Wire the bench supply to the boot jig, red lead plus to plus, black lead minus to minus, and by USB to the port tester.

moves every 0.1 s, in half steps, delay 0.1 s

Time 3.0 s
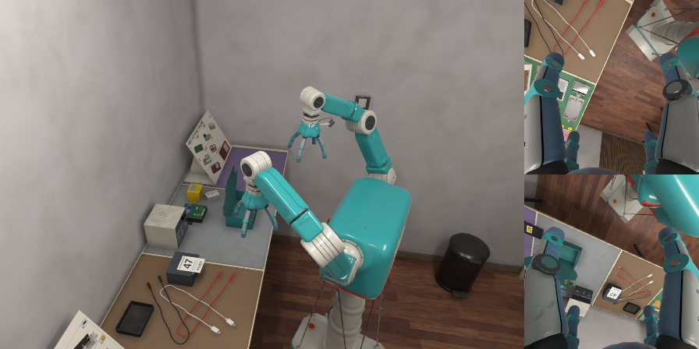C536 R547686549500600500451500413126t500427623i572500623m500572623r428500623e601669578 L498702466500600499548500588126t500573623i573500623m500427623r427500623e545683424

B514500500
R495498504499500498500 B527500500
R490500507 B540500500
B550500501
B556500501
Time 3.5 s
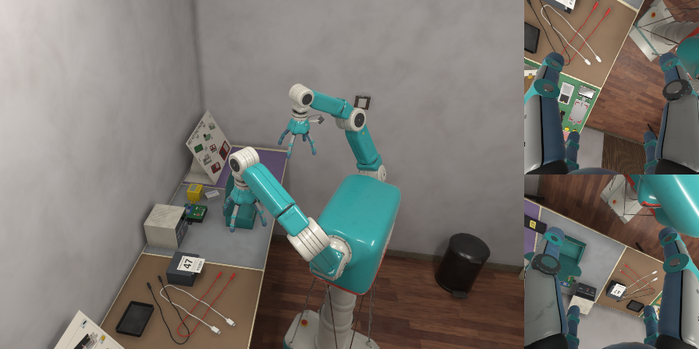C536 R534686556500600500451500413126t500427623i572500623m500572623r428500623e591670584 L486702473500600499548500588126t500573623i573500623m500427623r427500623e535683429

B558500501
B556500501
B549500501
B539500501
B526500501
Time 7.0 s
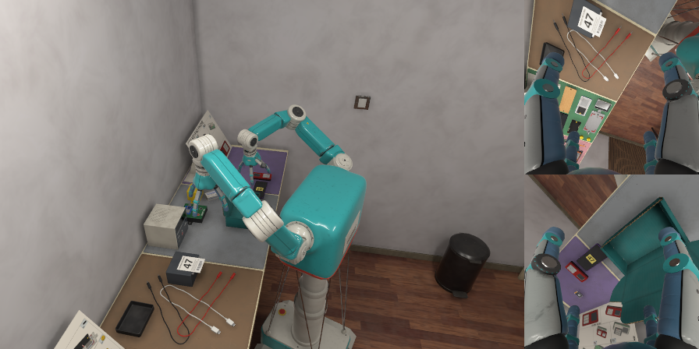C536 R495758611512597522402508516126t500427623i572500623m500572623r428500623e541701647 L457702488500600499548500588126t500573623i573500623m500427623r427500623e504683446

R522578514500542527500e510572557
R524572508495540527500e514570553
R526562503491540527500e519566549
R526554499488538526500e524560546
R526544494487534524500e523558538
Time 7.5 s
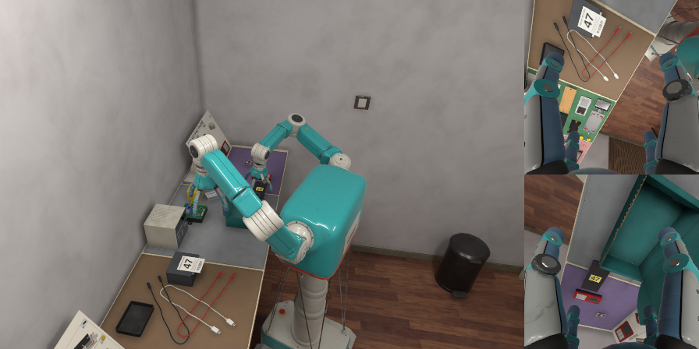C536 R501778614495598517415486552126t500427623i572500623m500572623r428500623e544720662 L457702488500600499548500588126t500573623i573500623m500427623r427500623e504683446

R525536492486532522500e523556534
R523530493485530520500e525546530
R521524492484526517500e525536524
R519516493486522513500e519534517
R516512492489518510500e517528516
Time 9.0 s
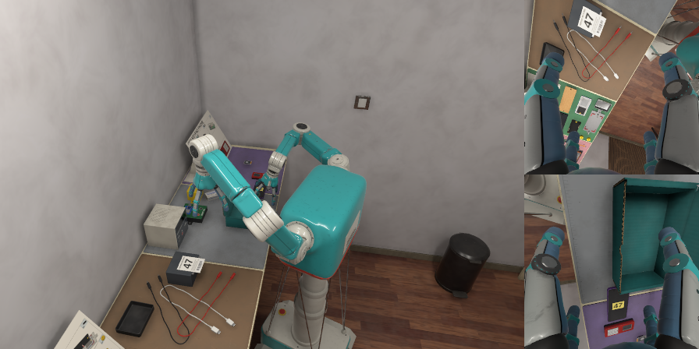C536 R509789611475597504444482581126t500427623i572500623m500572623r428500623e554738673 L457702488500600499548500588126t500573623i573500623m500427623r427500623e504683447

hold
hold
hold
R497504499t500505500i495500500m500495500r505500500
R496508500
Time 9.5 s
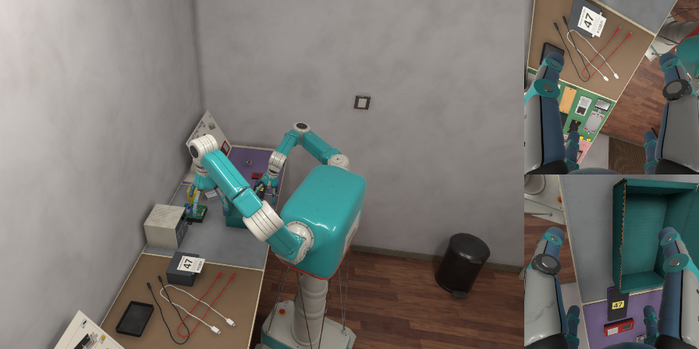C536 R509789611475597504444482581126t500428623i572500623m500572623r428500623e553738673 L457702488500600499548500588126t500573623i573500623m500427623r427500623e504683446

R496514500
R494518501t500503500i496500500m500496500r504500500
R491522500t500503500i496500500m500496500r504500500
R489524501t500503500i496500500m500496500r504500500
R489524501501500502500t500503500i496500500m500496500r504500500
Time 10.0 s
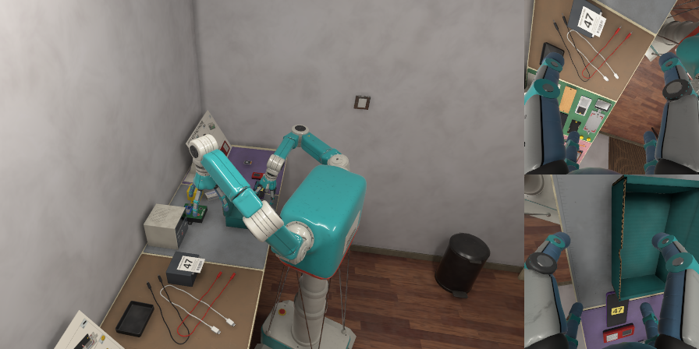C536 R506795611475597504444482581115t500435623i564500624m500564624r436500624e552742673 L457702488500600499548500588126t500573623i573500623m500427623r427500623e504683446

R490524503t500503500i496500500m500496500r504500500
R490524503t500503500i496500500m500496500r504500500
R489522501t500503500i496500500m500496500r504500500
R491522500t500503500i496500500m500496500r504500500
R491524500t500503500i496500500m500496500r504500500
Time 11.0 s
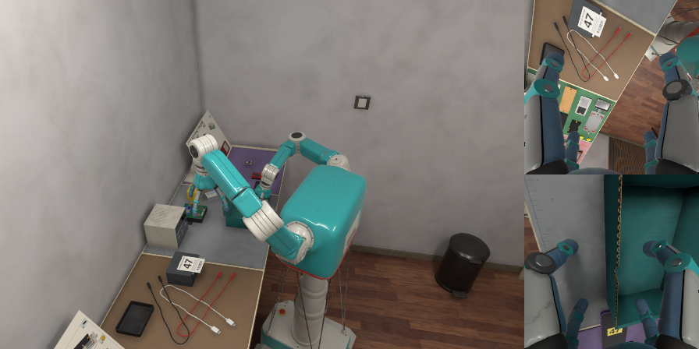C536 R500809612475597504444482581096t500444623i553500623m500553623r447500623e551751671 L457702488500600499548500588126t500573623i573500623m500427623r427500623e504683447

R491524500t500504500i496500500m500496500r504500500
R493524499t500503500i496500500m500496500r504500500
R492522502t500503500i496500500m500496500r504500500
R492518502t500503500i496500500m500496500r504500500
R496516500t500504500i495500500m500495500r505500500
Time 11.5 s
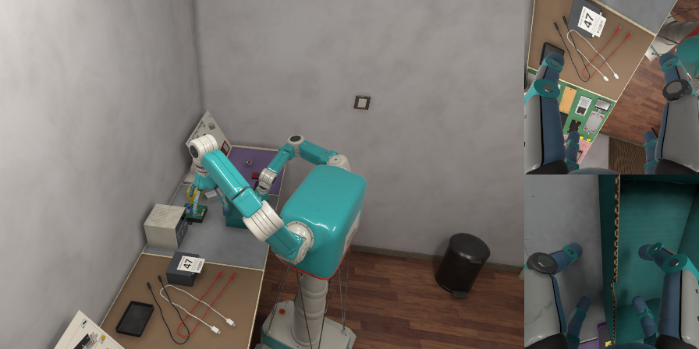C536 R498815612475597504444482581085t500449623i548500623m500548623r452500623e550755670 L457702488500600499548500588126t500573623i573500623m500427623r427500623e504683447

R497512499t500504500i495500500m500495500r505500500
R497506499t500504500i495500500m500495500r505500500
R500502500t500503500i495500500m500495500r505500500
Rt500504500i495500500m500495500r505500500
Rt500505500i495500500m500495500r505500500
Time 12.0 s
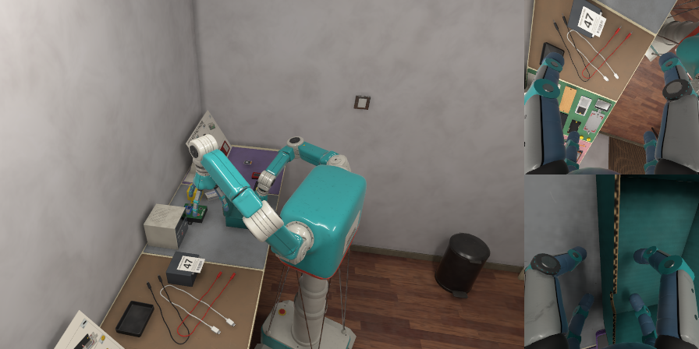C536 R497818612475597504444482581073t500455623i541500623m500541623r459500623e549757670 L457702488500600499548500588126t500573623i573500623m500427623r427500623e504683447

Rt500505500i495500500m500495500r505500500
Rt500505500i494500500m500494500r506500500
Rt500505500i494500500m500494500r506500500
Rt500505500i494500500m500494500r506500500
Rt500506500i494500500m500494500r506500500
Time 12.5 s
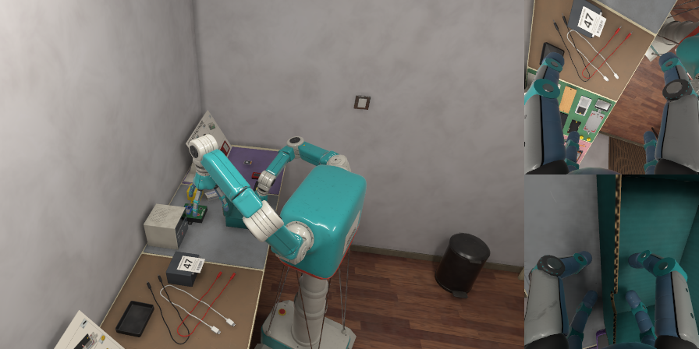C536 R497818612474597504444482581056t500463623i533500624m500533624r467500624e550757670 L457702488500600499548500588126t500573623i573500623m500427623r427500623e504683447

Rt500506500i494500500m500494500r506500500
Rt500506500i494500500m500494500r506500500
Rt500506500i494500500m500494500r506500500
Rt500506500i494500500m500494500r506500500
Rt500506500i494500500m500494500r506500500
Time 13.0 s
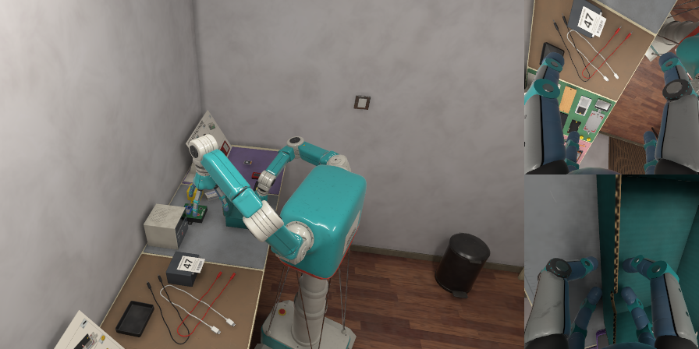C536 R497818613474597504444482581041t500471623i525500624m500525624r475500624e550757670 L457702488500600499548500588126t500573623i573500623m500427623r427500623e504683447

Rt500506500i494500500m500494500r506500500
Rt500506500i494500500m500494500r506500500
Rt500506500i494500500m500494500r506500500
Rt500506499i494500499m500494499r507500499
Rt500506499i494500499m500494499r507500499
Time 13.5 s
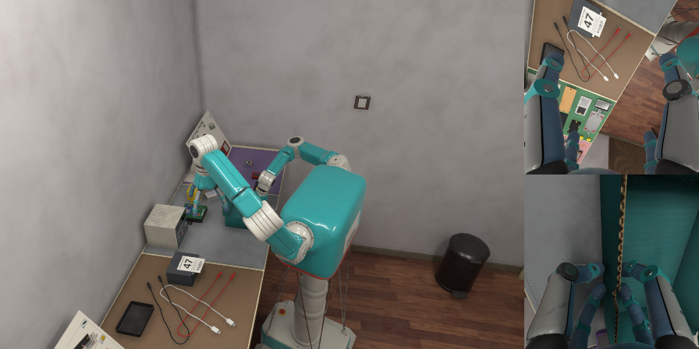C536 R497818613474597504444482581023t500480624i517500624m500517624r482500624e550757670 L457702488500600499548500588126t500573623i573500623m500427623r427500623e504683447

Rt500505500i494500500m500494500r507500500
Rt500504500i495500500m500495500r506500500
Rt500504500i495500500m500495500r506500499
Rt500505500i494500500m500494500r505500499
Rt500505500i499500499m500496499r501500499
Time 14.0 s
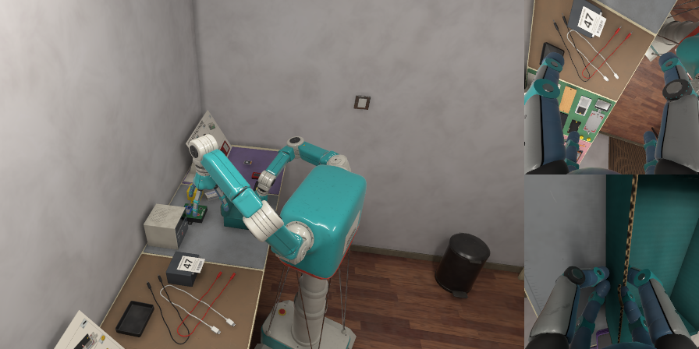C536 R497818613474597504444482581010t500487623i511500624m500510624r489500624e550757670 L457702488500600499548500588126t500573623i573500623m500427623r427500623e504683447

Rt500505500m500499499r501500499
Rt500501499i495500498m500496498r504500498
Rt500505496i487500494m500488494r513500494
Rt500510493i480500489m500480488r519500489
Rt500513492i478500486m500478486r523500486
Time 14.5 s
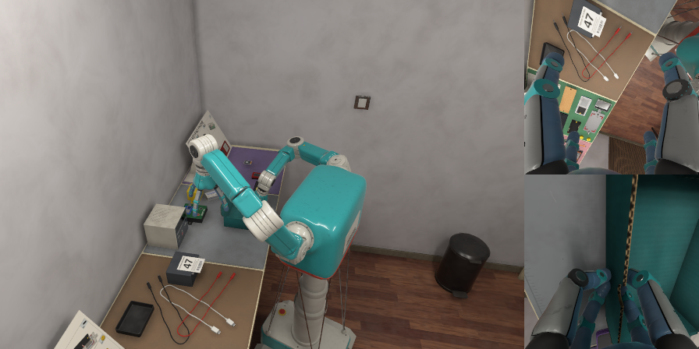C536 R497818613475597504444482581004t500491622i509500624m500509624r490500624e550757670 L457702488500600499548500588126t500573623i573500623m500427623r427500623e504683447

R502494499t500511494
R500482500i480500487
R496470502e500478504
R483464515r520500487e500472504
R469466528e503474505
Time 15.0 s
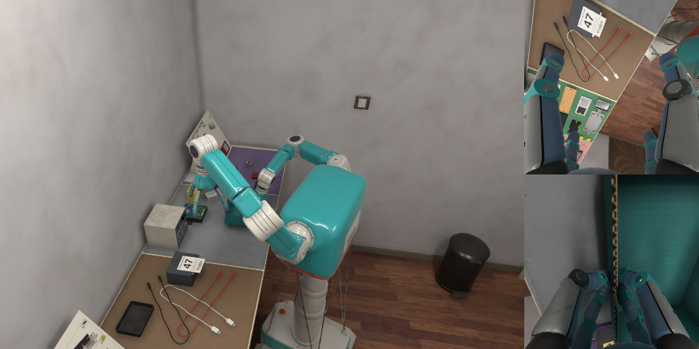C536 R496814613475597504444482580002t500492622i507500623m500508623r492500623e549755670 L457702489500600499548500588126t500573623i573500623m500427623r427500623e504683446

R460476541
R458486551
R469492561
R481494567501500502500
R492496572
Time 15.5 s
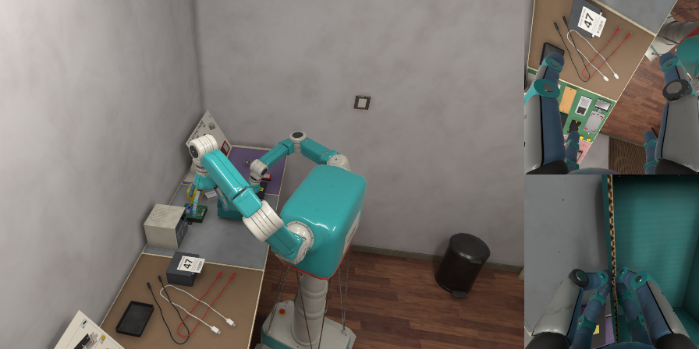C536 R487810627475597504444482581002t500492622i507500623m500508623r492500623e552751672 L457702488500600499548500588126t500573623i573500623m500427623r427500623e504683446

R501498572
R508498572
R508498572
R509498571e540488519
R509496571
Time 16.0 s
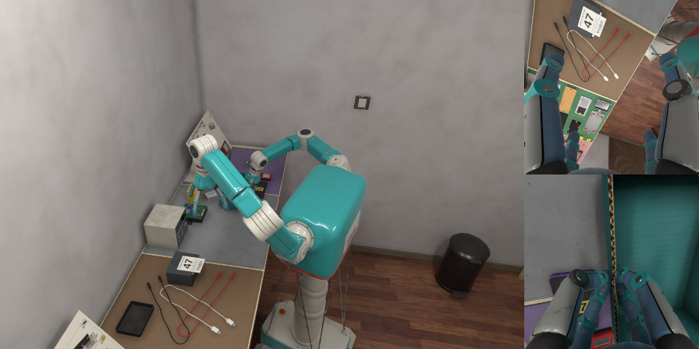C536 R487810646474597504444482581002t500492622i507500623m500508623r492500623e562750678 L457702489500600499548500588126t500573623i573500623m500427623r427500623e504683446

R509496571
R508498572
R504498573i481501488r520501487
R499496572i481501487r520501486
R496496571i481501487r520501486
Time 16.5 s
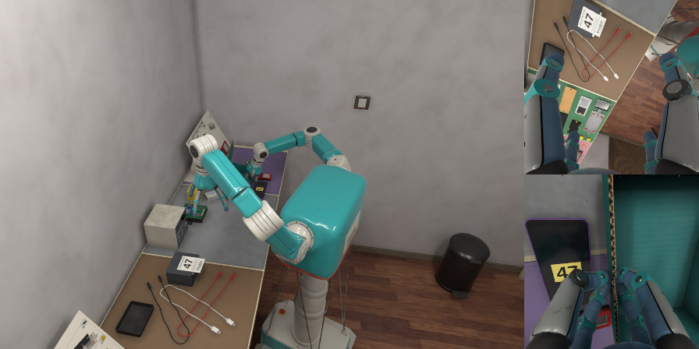C536 R489810666474597504444482581002t500492622i507500623m500508623r492500623e571748681 L457702489500600499548500588126t500573623i573500623m500427623r427500623e504683446

R492498571i481501488r520501487
R486498569i481502488r520502487
R482498569i481502488r520502487
R480498569i481502488r520502487
R482500569i481502488r520502487
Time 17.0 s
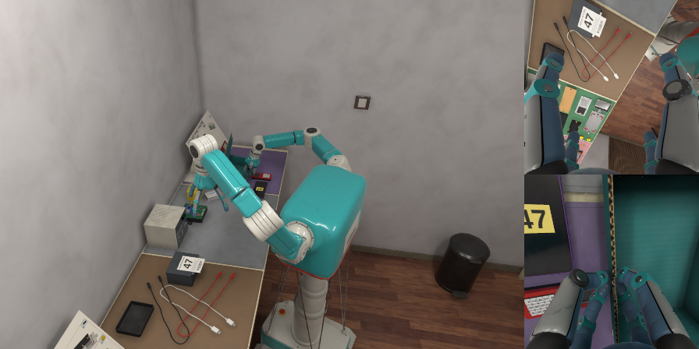C536 R485810685474597504444482581002t500492622i507500623m500508623r492500623e571749681 L457702489500600499548500588126t500573623i573500623m500427623r427500623e504683446

R490502567i481502488r520502487
R496508562i481502488r520502487
R501520544503502501500i481502488r520502487e487508495
R502530523i481502488r520502487
R503526510i481502488m500479486r520502487
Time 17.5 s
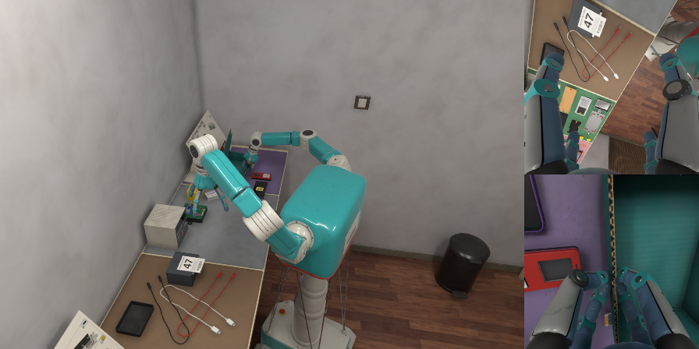C536 R483814700474596504444481581002t500493622i507500623m500508623r492500623e566752679 L457702489500600499548500588126t500573623i573500623m500427623r427500623e504683446

R504520503i481502488r520502487
R502510499500500500500t500509495i481502488r520502487
Ri481502488r520502487
Ri481502488r520502487
Ri481502488r520502487
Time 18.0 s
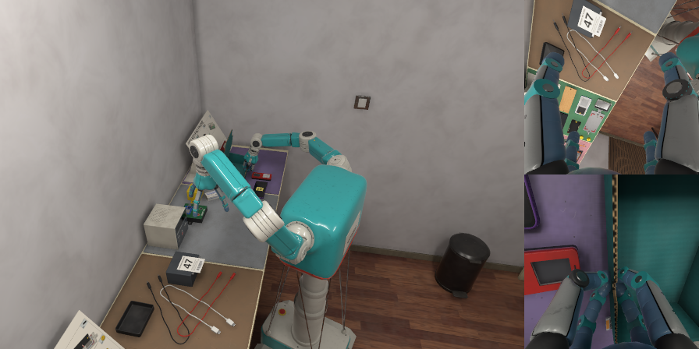C536 R483816701474596504444481581002t500493621i507500623m500508623r492500623e565753679 L457702488500600499548500588126t500573623i573500623m500427623r427500623e504683446

Rt500506496i486502492m500484491r515502491
Rt500502499i496501498m500495498r504501498
R502508499t500499500i501500500m500501500r499500500
R502506499t500498500i502500500m500502500r498500500
Rt500496500i503500500m500503499r496500500
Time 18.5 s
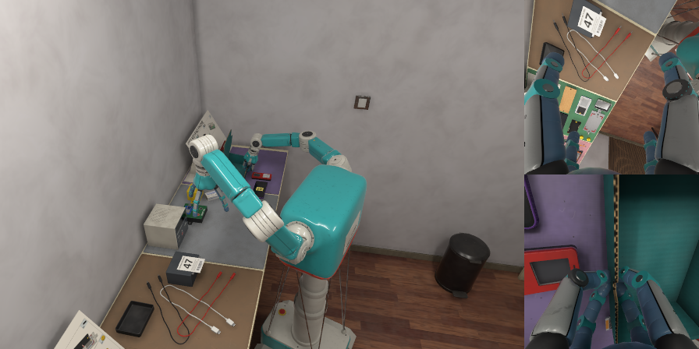C536 R483816701473596504444481581004t500492622i509500624m500509624r491500623e565753679 L457702488500600499548500588126t500573623i573500623m500427623r427500623e504683446

R504504498t500495501i505500500m500505500r494500500
R504498498t500484501i515500499m500515499r484500500
R508478498t500481501i520500499m500520499r479500499
R512458497t500486501i515500500m500515500r485500500
R517438494499498503500m500508500r492500500
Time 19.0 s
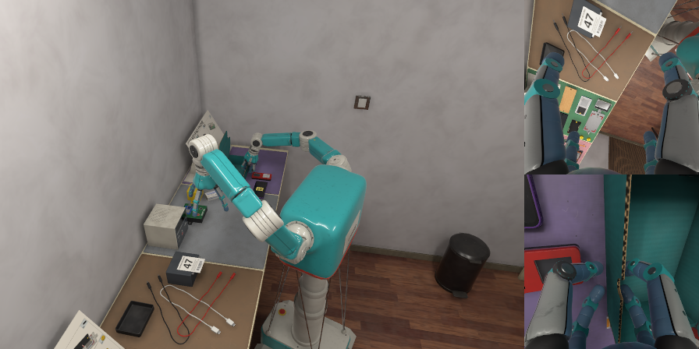C536 R484814701474596504444481581036t500475623i524500623m500524623r475500623e566753679 L457702489500600499548500588126t500573623i573500623m500427623r427500623e504683446

R518426487498496505500t500497500i505500500m500505500r496500500
R514428464498494510500t500489500i511500500m500511500r489500500
R507442437498490514500t500481500i519500500m500519500r482500500
R499464419498486519500t500477500i523500500m500523500r477500500e536482510
R488484410496486520500t500484500r483500500e522492505
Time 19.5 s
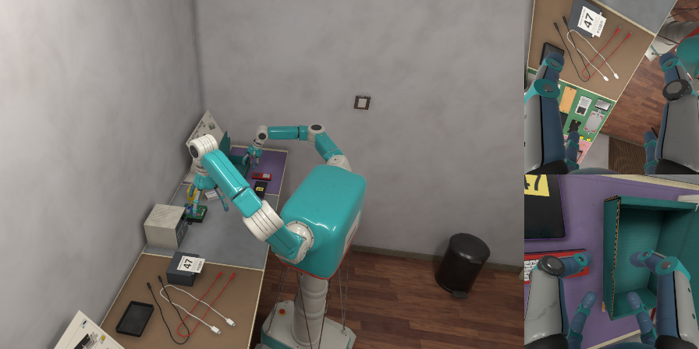C536 R487798691465594502441477577069t500458623i540500623m500540623r460500623e576745683 L457702488500600499548500588126t500573623i573500623m500427623r427500623e504683446

R477496409495484522500
R468500414497484526500
R457504419498484528500
R445506427498482528500
R433508434500482527500
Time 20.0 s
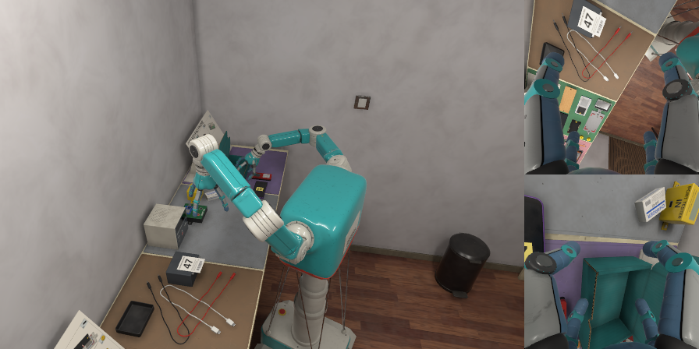C536 R477798668446584493437465569094t500446623i554500623m500554623r447500623e578747683 L457702488500600499548500588126t500573623i573500623m500427623r427500623e504683446

R427512444500486527500
R422516453499488525500e450538479
R421520460500488522500e446534475
R422526466502490519500
R424530474501492517500
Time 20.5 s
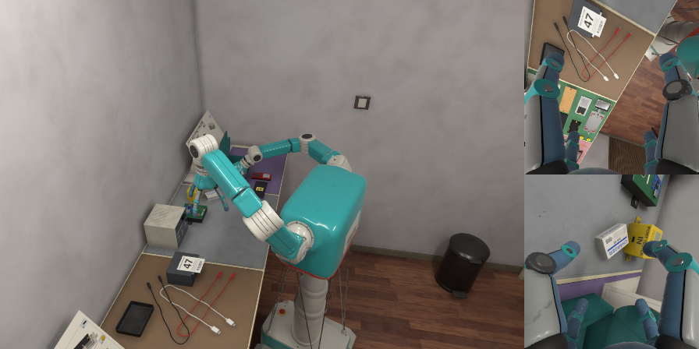C536 R456803654430570484438451561094t500446623i554500623m500554623r447500623e565757678 L457702488500600499548500588126t500573623i573500623m500427623r427500623e504683446

R434528483501496511500
R448524489501498506500
R462516494
R476510496
R488504497
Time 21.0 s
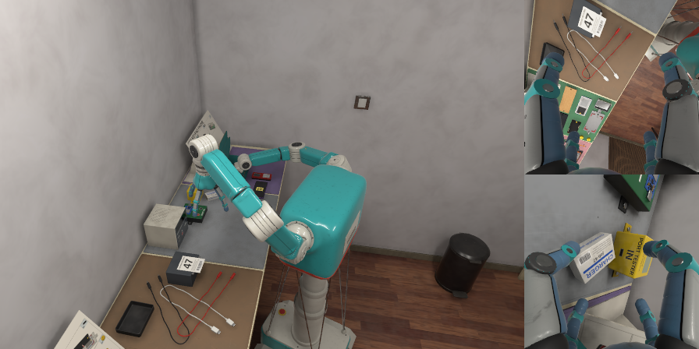C536 R441810651426565482439446558094t500446623i554500623m500554623r447500623e552765669 L457702488500600499548500588126t500573623i573500623m500427623r427500623e504683446

hold
hold
hold
R496500497
R491504495
R485506492
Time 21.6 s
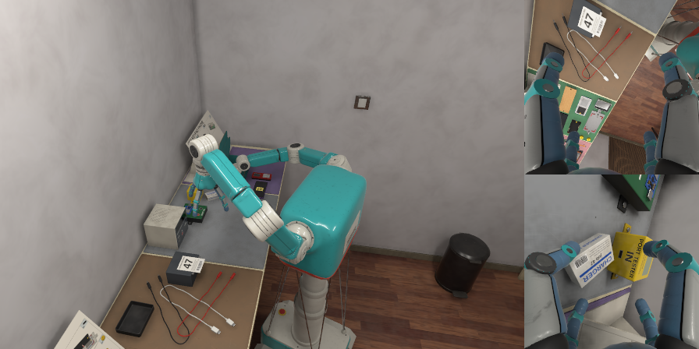C536 R439811650426564483440446559094t500446623i554500623m500554623r447500623e550766668 L457702489500600499548500588126t500573623i573500623m500427623r427500623e504683446

R483508488500502500500
R488512488
R495516494
R499514498
R500508500
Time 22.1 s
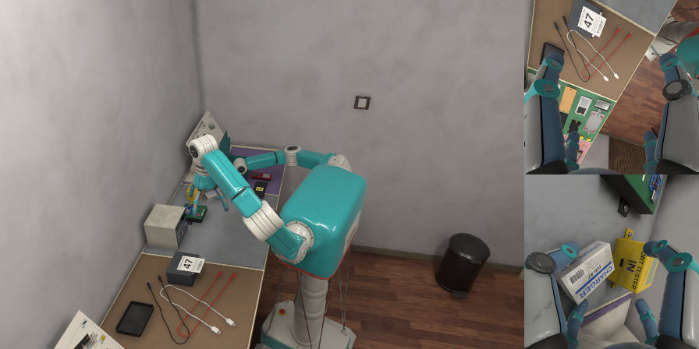C536 R436815648426565483440446559094t500446623i554500623m500554623r447500623e546768664 L457702488500600499548500588126t500573623i573500623m500427623r427500623e504683446

R501502497
hold
R502498499
Rt500507500i495500500m500495500r505500500
Rt500514500i488500500m500488500r512500500
Ri488500500m500488500r512500500
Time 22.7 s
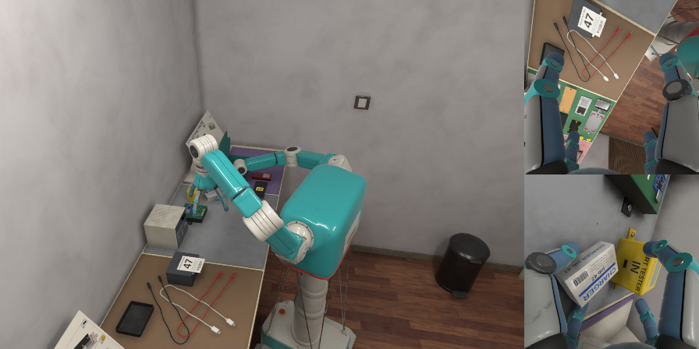C536 R435816648425564483440446559093t500447623i553500623m500553623r447500623e546769664 L457702489500600499548500588126t500573623i573500623m500427623r427500623e504683446

Ri488500500m500488500r512500500
Ri495500500m500495500r505500500
Rt500499500i495500500m500495500r499500500
Rt500503500r503500500
Rt500507499i492500499m500492499r509500499
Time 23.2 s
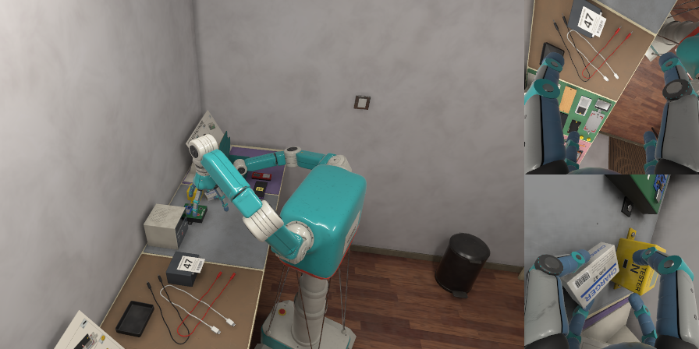C536 R435816648425564483440446559068t500459623i540500623m500540623r458500623e546769664 L457702489500600499548500588126t500573623i573500623m500427623r427500623e504683446

Rt500510498i488500497m500488497r515500497
Rt500509498r515500497
R502498499t500512498i490500498m500490498r516500497
Rt500510498i497500500m500497500r513500498
R502498499t500507499i502500501m500502501r509500499
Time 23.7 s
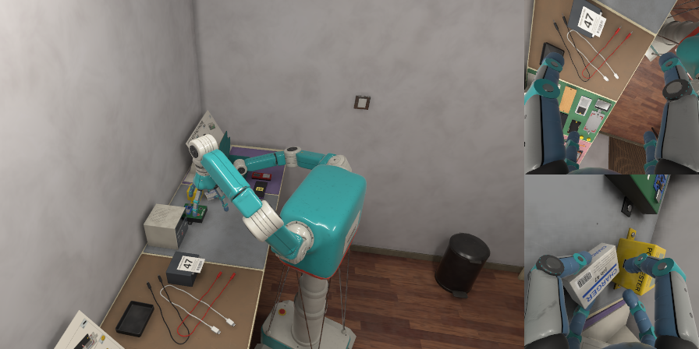C536 R435816648425564483440446559053t500461623i527500620m500527620r461500623e546769664 L457702489500600499548500588126t500573623i573500623m500427623r427500623e504683446

R502498499t500505499i506500502m500506502r508500499
R502500499t500504500i506500502m500506502r507500500
Rt500503499i506500501m500506501r506500499
Rr505500500
Rt500503499i504500500m500504500r504500499
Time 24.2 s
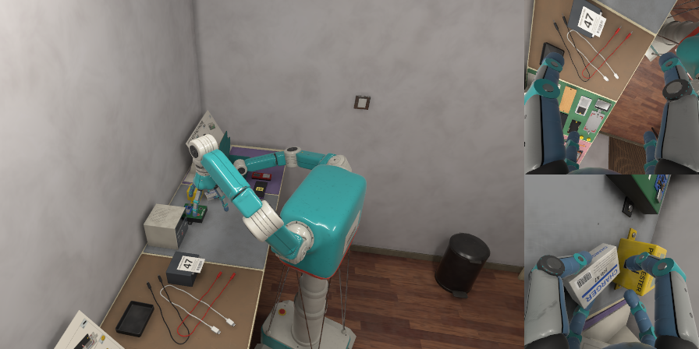C536 R436816648425564483440446559057t500461623i532500622m500532622r460500623e546769664 L457702488500600499548500588126t500573623i573500623m500427623r427500623e504683446

Ri502500500m500502500r505500499
Rt500506500i497500500m500497500r509500499
Rt500509499i492500499m500492499r513500498
Rt500510498i491500498m500491498r514500497
Rt500508498i496500499m500496499r512500498
Rt500505499i502500500m500502500r508500499
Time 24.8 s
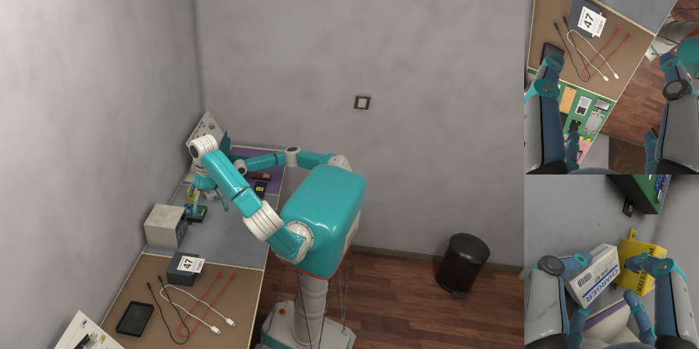C536 R436816648425564483440446559054t500462623i529500622m500529622r461500623e546769664 L457702488500600499548500588126t500573623i573500623m500427623r427500623e504683446

Rt500504499i506500501m500506501r506500499
Rt500503499i506500501m500506501r505500499
Ri505500501m500505501
Rt500503500r504500500
Rt500505499i499500500m500499500r508500499
Rt500507499i495500499m500495499r510500498
Rt500508499r511500498
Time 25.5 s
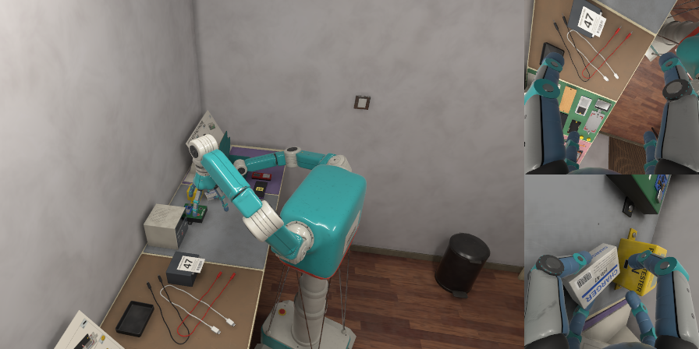C536 R436816648425564483440446559059t500461623i534500622m500534622r460500623e546769664 L457702488500600499548500588126t500573623i573500623m500427623r427500623e504683446

Rt500507499
Rt500505499i501500500m500501500r507500499
Rt500504500i503500501m500503501r506500500
Rt500503500i505500501m500505501r505500500
Rr504500500
Rt500503500i503500501m500503501
hold
Rt500503499i501500500m500501500r505500499
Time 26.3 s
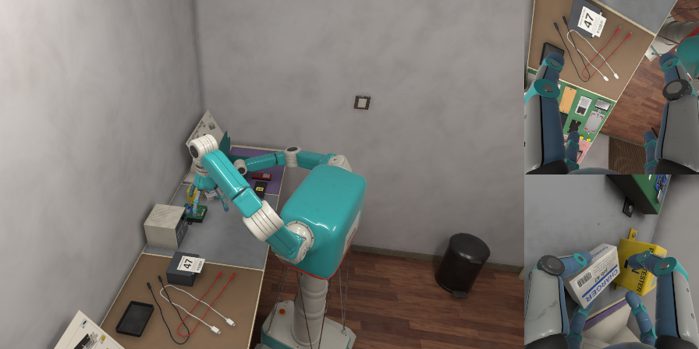C536 R436816648425564483440446559060t500461624i535500623m500535623r460500623e546769664 L457702488500600499548500588126t500573623i573500623m500427623r427500623e504683446

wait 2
Rt500507499i495500499m500495499r510500499
Rt500510498i490500498m500490498r514500497
R507498501r515500497
R518496500t500510498
R532496502
R544494503501502502500
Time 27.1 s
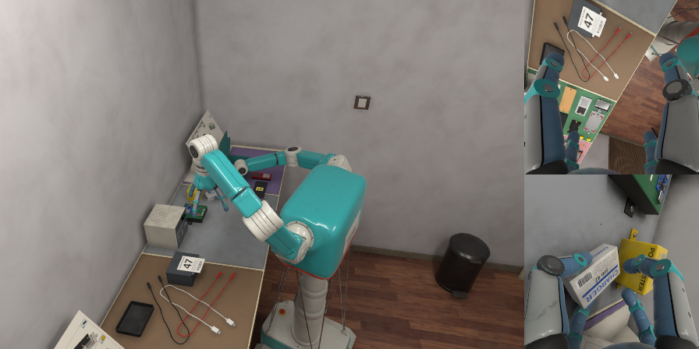C536 R437816648426565483440446559051t500462623i526500621m500526621r461500623e548769665 L457702488500600499548500588126t500573623i573500623m500427623r427500623e504683446

R553494504501504502500e546492536
R560494505500506500500
R563496506500508500500
R563494503500508500500
R562496504500506500500
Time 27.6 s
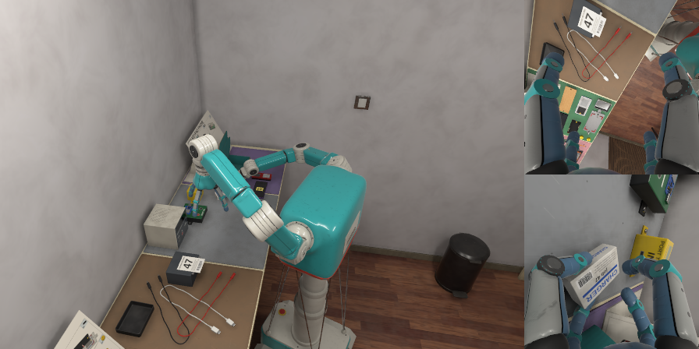C536 R451816650425564487443445562050t500462623i525500621m500525621r461500623e561768673 L457702489500600499548500588126t500573623i573500623m500427623r427500623e504684447

R562498504500506500500
R555500505500506500500
R546498504498504501500
R537498502
R527498500500500500500
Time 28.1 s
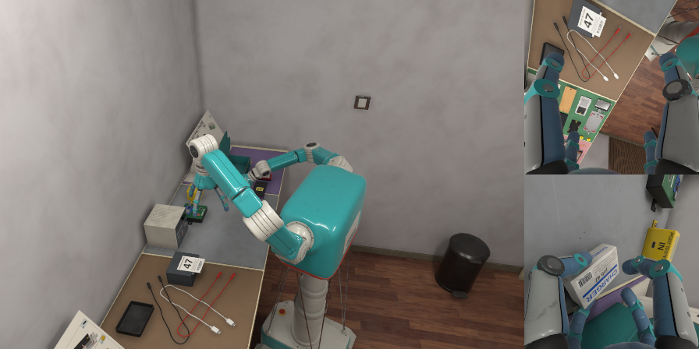C536 R467816651424564491447446565050t500462623i525500621m500525621r461500623e575770678 L457702489500600499548500588126t500573623i573500623m500427623r427500623e504684447

R516500501
hold
R502498499
hold
hold
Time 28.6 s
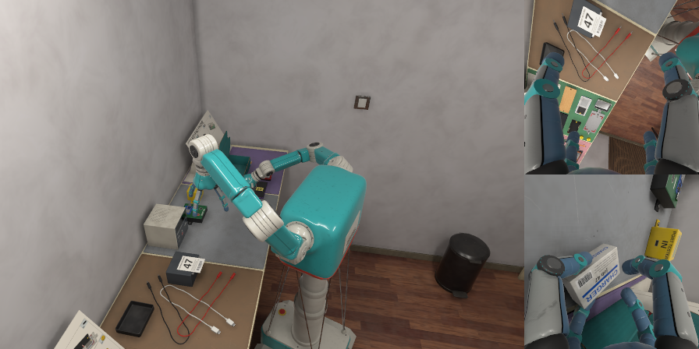C536 R470817651424564491447446565050t500462623i525500621m500525621r461500623e578770679 L457702488500600499548500588126t500573623i573500623m500427623r427500623e504684447

Rt500505499r507500499 Lt500492500i491500500m500509500r509500500
Rt500501500r501500500 Lt500488500i488500500m500512500r512500500
Rt500498500i502500500m500502500r499500500 Lt500489500i489500500m500511500r511500500
Rt500497500i503500500m500503500r498500500 Lt500491499i490500499m500510499r510500499
Rt500496500i505500500m500505500r497500500 Lt500494500i489500500m500511500r511500500
Rt500492500i513500501m500513501r492500500 Lt500495500i489500500m500511500r511500500
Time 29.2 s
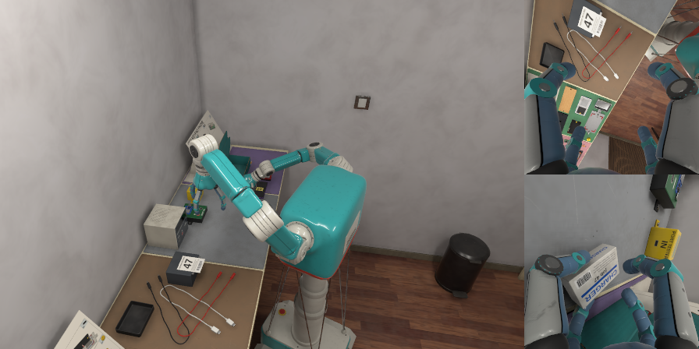C536 R470816651424564491447446565054t500459623i527500621m500527621r459500623e578770679 L457702488500600499548500588103t500558623i558500623m500442623r442500623e504684447

Rt500488500i520500502m500520502r486500500 Lt500495500i488500500m500512500r512500500
Rt500493500i518500502m500518502r491500500 Lt500494500i489500500m500511500r511500500
Rt500498500i513500501m500512501r497500500 Lt500492500i495500500m500505500r505500500
Rm500506500r502500500 Lt500491500i495500500m500505500r505500500
Rm500503500 Lt500491500
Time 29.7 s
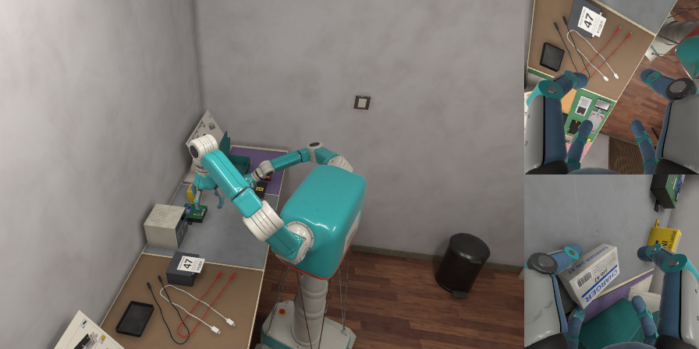C536 R470817651424564491447446565084t500450623i547500623m500547623r449500623e578770679 L457702488500600499548500588080t500549623i544500623m500456623r456500623e504684447

Lt500501500i494500499m500506499r506500499
Lt500491499i482500497m500518497r518500497
Lt500497500i496500500m500504500r504500500
R502496499 Lt500488498i490500498m500510498r510500498
Lt500501500i509500501m500491501r491500501
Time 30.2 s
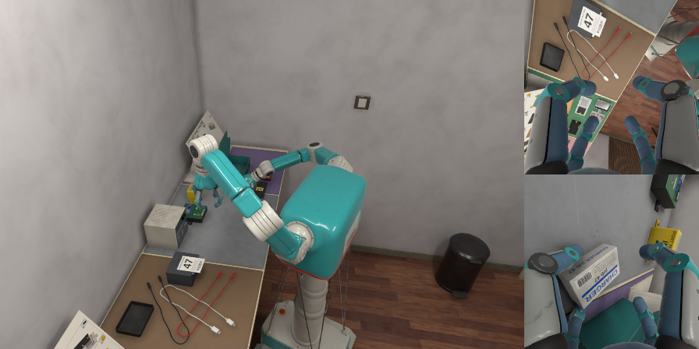C536 R470817651424564491447446565085t500450623i549500623m500549623r450500623e578770679 L457702488500600499548500588060t500540623i533500622m500467622r467500622e504684447

R500494500
R500494500
R502488499
R502482499
R500470500
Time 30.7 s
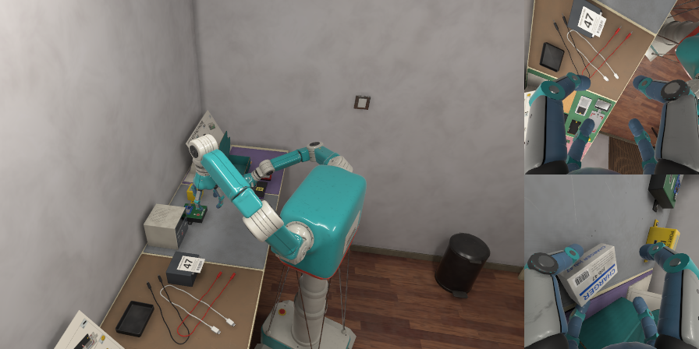C536 R470815651424564491447446565085t500450623i549500623m500549623r450500623e578770679 L457702488500600499548500588068t500541623i540500623m500460623r460500623e504684447

R500456500e499470507
R505448502
R516450501
R526444503502502499500
R536428510505506497500
